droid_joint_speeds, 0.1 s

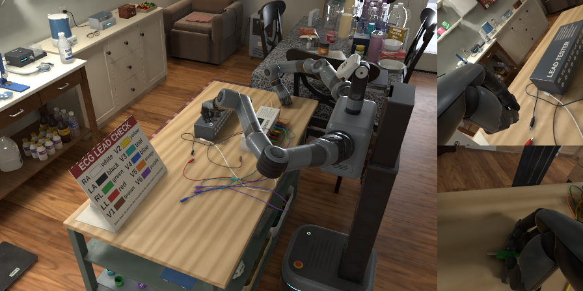R joints 79 75 -117 42 -51 105 27, 451 -556 -2, -17 -27 -95, -67 73 -9, 0, tips 16 34 106, 25 54 108, 6 44 72, -13 40 63. L joints 79 79 -58 115 84 -55 30, 618 140 232, 16 -10 -98, -84 51 -19, 0, tips 17 -40 123, 24 -51 125, 6 -50 124, -13 -52 121. Torso joints 510. Base. Camera -14 1496 1129, 33 -75 -57, -91 -40 0

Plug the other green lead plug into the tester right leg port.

[0.00, 0.00, 0.00, -0.01, 0.00, 0.00, 0.00, 1.00, -0.013, -0.047, 0.019, -0.001, 0.036, 0.031, 0.000, 0.000, 0.000, 0.000, 0.000, 0.000, 0.00, 0.00, 0.00, 0.00, 0.00, 0.00, 0.00, 1.00, 0.000, 0.000, 0.000, 0.000, 0.000, 0.000, 0.000, 0.000, 0.000, 0.000, 0.000, 0.000, 0.000, 0.000, 0.000, 0.00]
